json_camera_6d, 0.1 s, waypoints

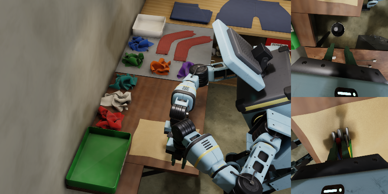R 144 224 1788, -3 74 67, -98 -16 13, 14. L 138 281 1518, -3 75 66, 93 26 -25, 32. Base. Camera 1387, 3 -75 -67
{"right": {"position": [0.144, 0.224, 1.788], "rotation": [-0.204, 0.649, -0.733, -0.979, -0.157, 0.133], "gripper": 0.014}, "left": {"position": [0.138, 0.281, 1.518], "rotation": [0.363, -0.609, 0.705, 0.931, 0.262, -0.253], "gripper": 0.032}, "base": [0.000, 0.000, 0.000]}

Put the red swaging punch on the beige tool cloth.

{"right": {"position": [0.144, 0.226, 1.790], "rotation": [-0.217, 0.646, -0.732, -0.976, -0.168, 0.141], "gripper": 0.010}, "left": {"position": [0.139, 0.282, 1.518], "rotation": [0.366, -0.607, 0.705, 0.930, 0.264, -0.255], "gripper": 0.032}, "base": [0.000, 0.001, 0.000]}
